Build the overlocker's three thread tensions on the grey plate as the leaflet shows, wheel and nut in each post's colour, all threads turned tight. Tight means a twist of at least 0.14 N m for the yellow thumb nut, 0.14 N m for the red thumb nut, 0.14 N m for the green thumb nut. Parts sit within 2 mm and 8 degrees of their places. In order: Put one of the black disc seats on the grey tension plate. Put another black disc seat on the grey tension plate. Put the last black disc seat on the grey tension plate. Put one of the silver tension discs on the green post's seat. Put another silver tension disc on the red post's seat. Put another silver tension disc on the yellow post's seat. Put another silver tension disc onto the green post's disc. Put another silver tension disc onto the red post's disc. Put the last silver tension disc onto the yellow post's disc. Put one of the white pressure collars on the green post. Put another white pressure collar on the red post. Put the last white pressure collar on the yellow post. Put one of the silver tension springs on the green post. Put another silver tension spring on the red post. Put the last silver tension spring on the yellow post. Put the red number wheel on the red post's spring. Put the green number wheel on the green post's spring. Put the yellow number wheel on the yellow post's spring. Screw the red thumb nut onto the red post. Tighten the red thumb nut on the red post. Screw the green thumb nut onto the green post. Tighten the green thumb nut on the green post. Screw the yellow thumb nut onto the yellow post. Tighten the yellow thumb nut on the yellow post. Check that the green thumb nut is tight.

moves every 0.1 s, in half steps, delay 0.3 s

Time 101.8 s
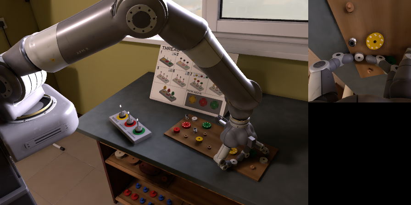C532 R560662398500600500589500546032t500471658i530625657m500527660r470625657e494522376

Rt500503500m500495500
Rt500503500m500495500
Rt500500499i500499501m500498499r500498502
Ri500496503m500498498r500494505
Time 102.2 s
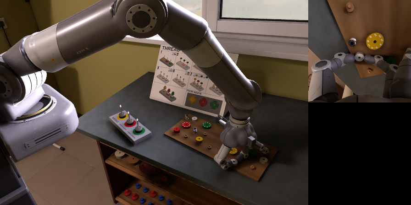C532 R560662398500600500589500546023t500476658i530625657m500521660r470625657e494522376

Ri500494505r500493506
Rt500503499m500496498r500494505
Ri500493506m500497499r500494505
hold
